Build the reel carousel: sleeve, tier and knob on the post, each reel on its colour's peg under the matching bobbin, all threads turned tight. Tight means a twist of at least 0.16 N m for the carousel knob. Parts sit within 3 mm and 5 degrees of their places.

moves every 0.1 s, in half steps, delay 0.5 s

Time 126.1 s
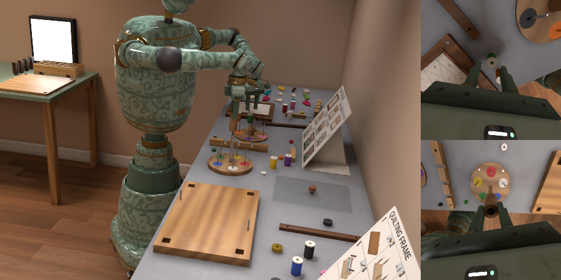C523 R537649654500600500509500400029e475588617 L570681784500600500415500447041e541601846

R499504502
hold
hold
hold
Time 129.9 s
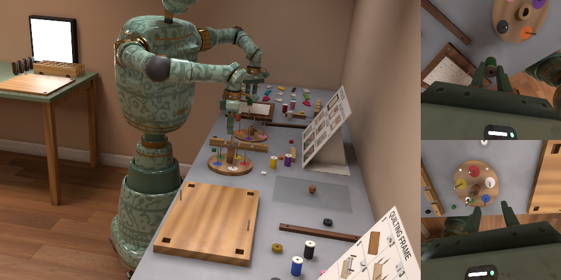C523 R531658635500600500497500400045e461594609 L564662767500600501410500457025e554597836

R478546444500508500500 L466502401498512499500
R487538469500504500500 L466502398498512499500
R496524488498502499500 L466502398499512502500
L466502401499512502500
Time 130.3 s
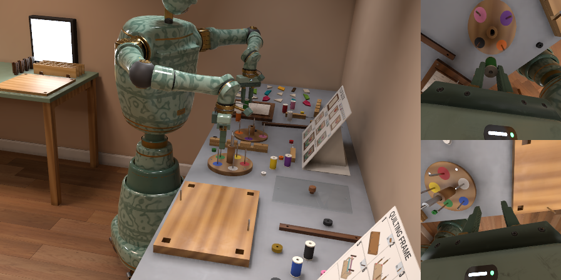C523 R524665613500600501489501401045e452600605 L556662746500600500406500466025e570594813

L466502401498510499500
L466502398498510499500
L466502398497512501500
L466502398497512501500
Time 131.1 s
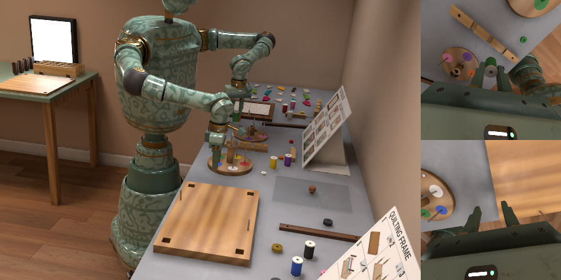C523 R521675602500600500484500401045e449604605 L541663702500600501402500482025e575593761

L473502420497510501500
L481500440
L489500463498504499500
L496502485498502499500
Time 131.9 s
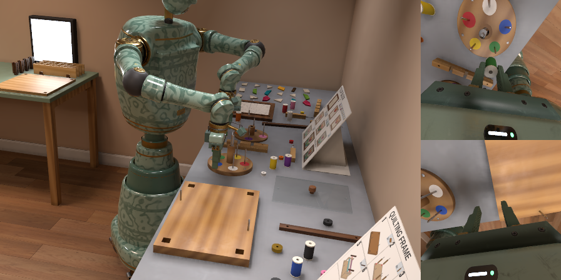C523 R521675602500600500484500401045e449604605 L528664665500600501400500496025e558597729

L495510497
L491522496
L492522497
L498518499
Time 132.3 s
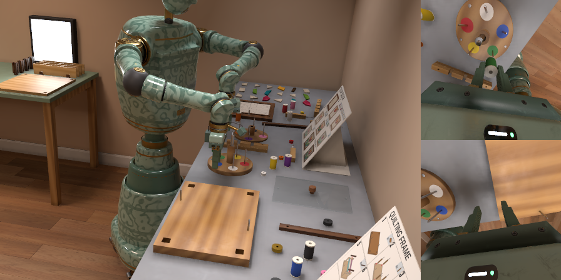C523 R521675602500600500484500401045e449604605 L528665664500600500400500497025e558597729

L500514500
L499512502
L499518502
L499526502
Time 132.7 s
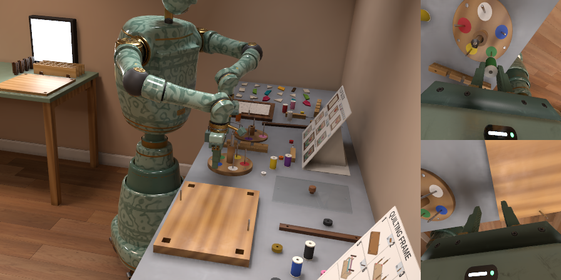C523 R521675602500600500484500401045e449604605 L526668663500600500400500497025e557600728

L500536500
L500542500
L499544502
L499542502
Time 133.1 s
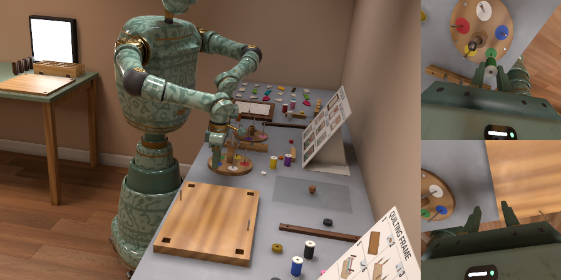C523 R521675602500600500484500401045e449604605 L526672663500600500400500497025e556602727

L499534502
L499522502
L500510500
hold
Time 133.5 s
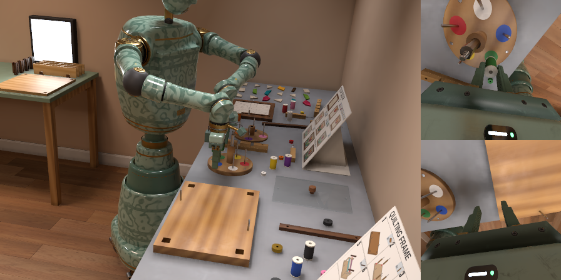C523 R521675602500600500484500401045e449604605 L527681663500600500400500496025e555608727

hold
L500502500500500500515
hold
L499500502
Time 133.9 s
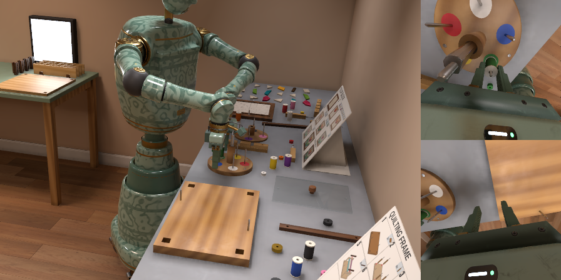C523 R521675602500600500484500401045e449604605 L526686663500600500400500496025e554612727

hold
R499500504500500500497 L499494502
R499500526500498500500 L500472500
R501498552500496500500 L505448506
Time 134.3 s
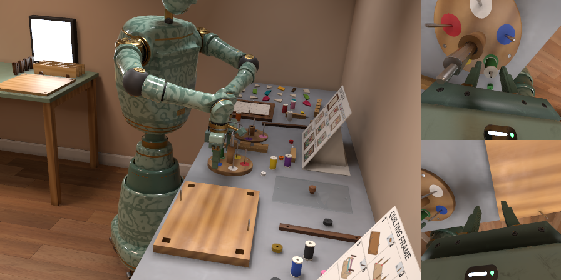C523 R521675602500600500484500401045e449604605 L527687663500600500400500497040e554612727

R501496576500494500500 L517440531
R500498595500494500495 L529444559
R501498603500492500500 L543460578
R501498603500492500497 L549478587502498501500
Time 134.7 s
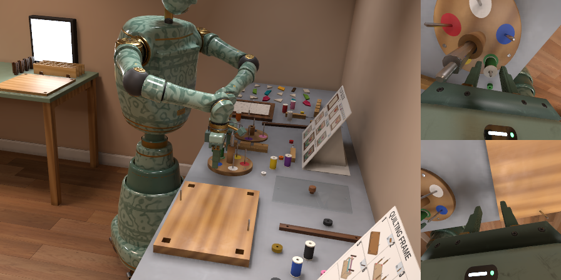C523 R521675604500600500485500401042e449604605 L526684663500600500400500496040e555610727

R501498603500492500500 L550490593e549496590
R501498603502492501500 L550496596e543500596
R500498605502492501500 L550500596
R500498605500494500500 L552500594
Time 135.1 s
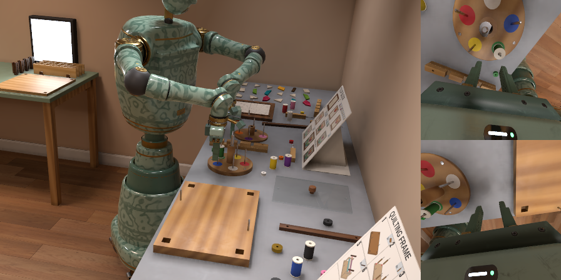C523 R521675624500600500490500401037e452604606 L533673674500600499400500497040e564601738

R501498603500494500500 L550502593
R501498603503492499500 L552502594502498501500
R500500605503492499500 L550502596
R501504603500492500500 L550502596
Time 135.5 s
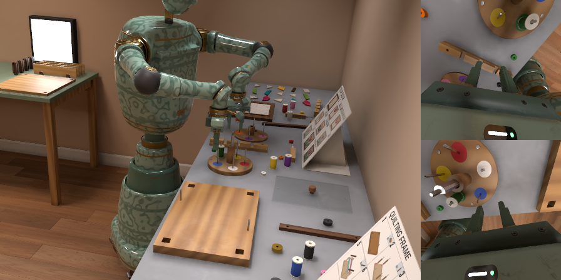C523 R521675647500600499496499400034e461603609 L544672694500600499400500496040e574600759

R502514596500492500500 L552502594
R500522585502494501500 L550502593
R499528558502496501500 L550500593
R498530530501496498500 L550500593
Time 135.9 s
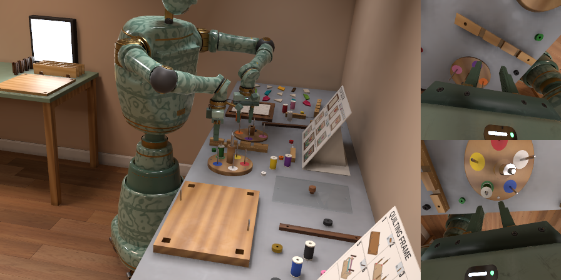C523 R521675670500600500501500400034e474603616 L556672714500600499400500495040e577600782

R499520512 L548500592
R501508503 L548500592500498500500
R500502500 L550500593
L551500591
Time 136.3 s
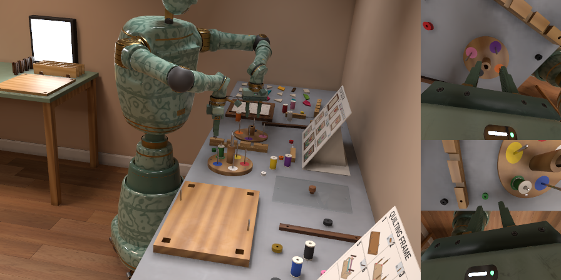C523 R521679688499600499505499400034e486606626 L568672735500600499400500495040e573600806

L551500591
L550500593
L550500593
L551500591
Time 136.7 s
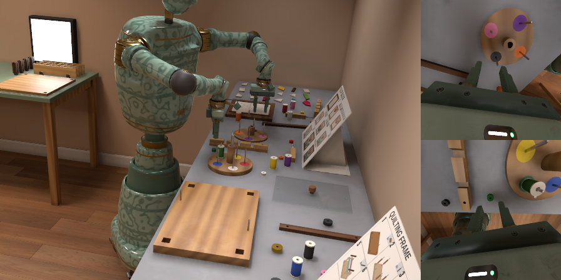C523 R521682689500600500506500400034e487609627 L579672755500600499400499494040e563600825

L551500591503498499500
L551498591
L551498591500498500500
L551500591
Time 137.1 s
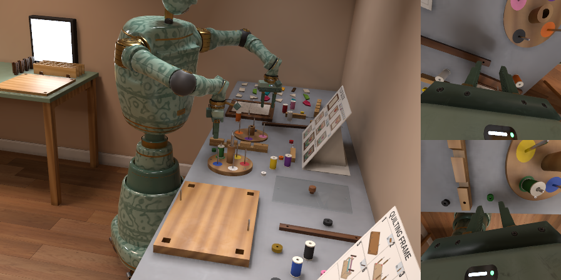C523 R521682689500600500506500400034e487609627 L590672776500600499400500494040e554599836

L549500590
L551500591
L551502591
L549506590501498498500
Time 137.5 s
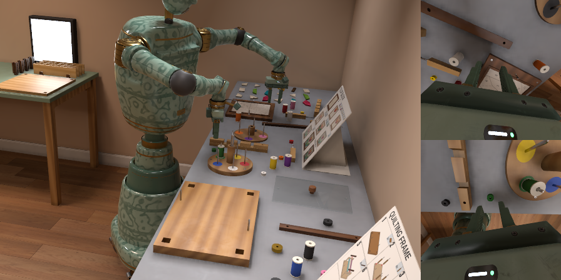C523 R521682689500600500506500400034e487609627 L602672796499600500400499493040e548599841

L547514584
L542522573
L531528550502500497500
L517530529
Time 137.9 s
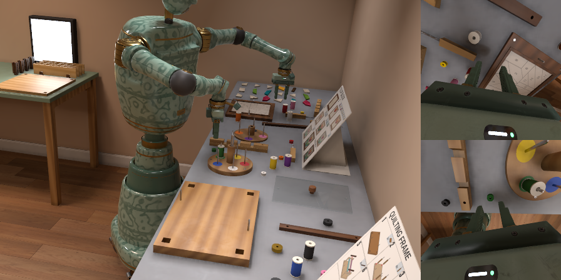C523 R521682689500600500506500400034e487609627 L613673817499600499400499493040e548599841

L508520510
L502510501
hold
hold
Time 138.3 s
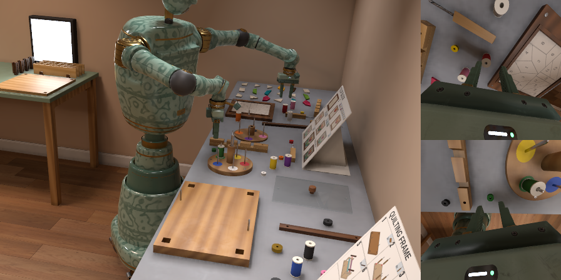C523 R521682689500600500506500400034e487609627 L622678832499600499400499492040e553601836

hold
hold
hold
hold
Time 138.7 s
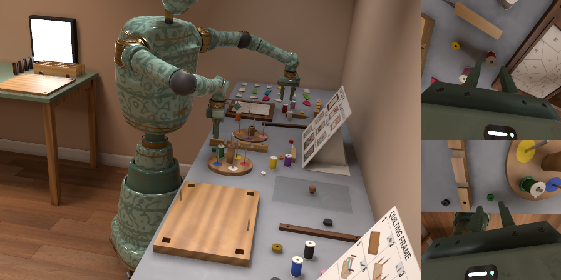C523 R521682689500600500506500400034e487609627 L623681834500600500400500492040e555602835

L498498499
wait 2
R499524502 L500498500
R499548502
R497560501
R498562499
R498550499
R498532499
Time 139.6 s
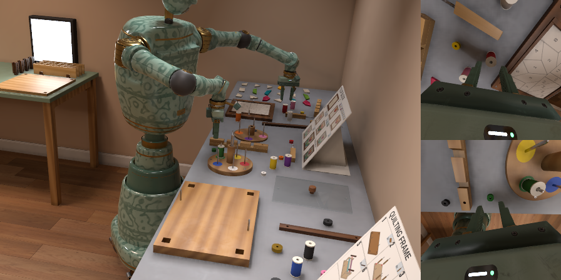C523 R522683689501600500506500400034e487610628 L623680834500600500400500492040e554602835

R500514500500500500500
R499504502
hold
R498500499500500500480
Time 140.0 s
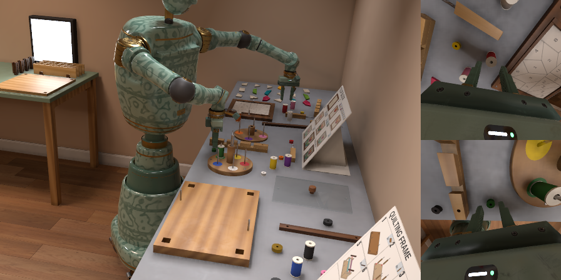C523 R521696689500600500507500400034e486619630 L623680834500600500400500492040e554602835

hold
R500498500
hold
hold
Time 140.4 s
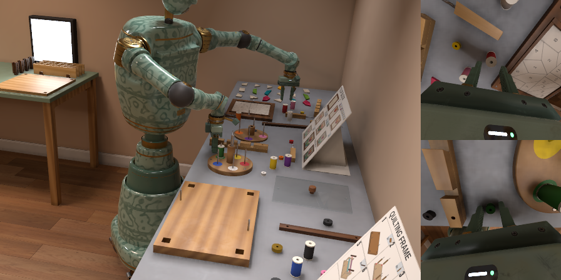C523 R521699689500600500506500400034e486621630 L623680834500600500400500492040e554602835

hold
R500496500
R500474500
R500446500
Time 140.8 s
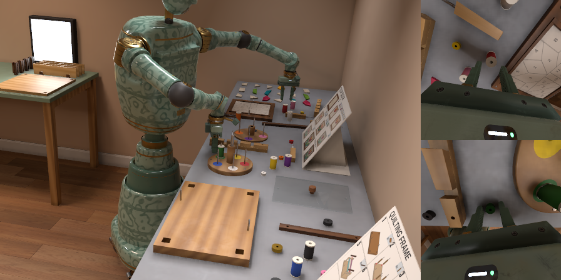C523 R521699689500600500506500400018e486620630 L623680834500600500400500492040e554602835

R501422496
R501410484500502500500
R509414460
R516428435
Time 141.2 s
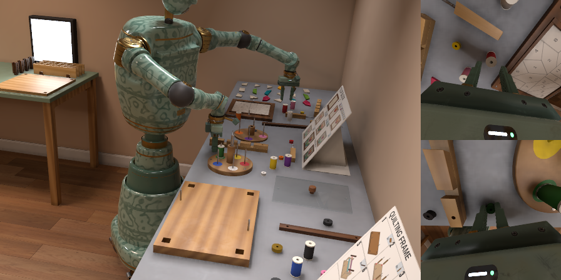C523 R521697689500600500506500400018e486619630 L623680834500600500400500492040e555602835

R519448420
R519466416499502502500
R515480430
R511490449
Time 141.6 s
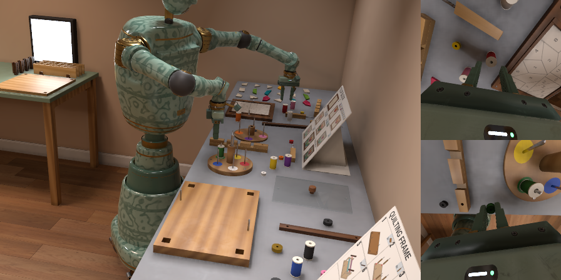C523 R522679685501600500506500400018e485606625 L623681834500600500400500492040e555602835

R507500473
R501506491
hold
R499502502
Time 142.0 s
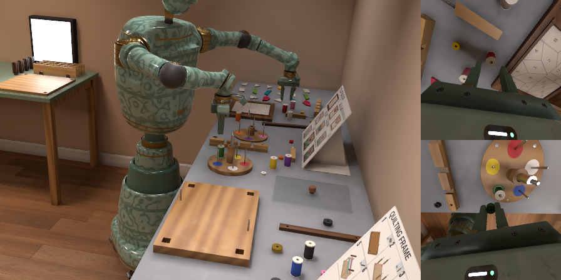C523 R526670668500600500505500400018e477600617 L623680834500600500400500492040e555602835

hold
hold
hold
hold
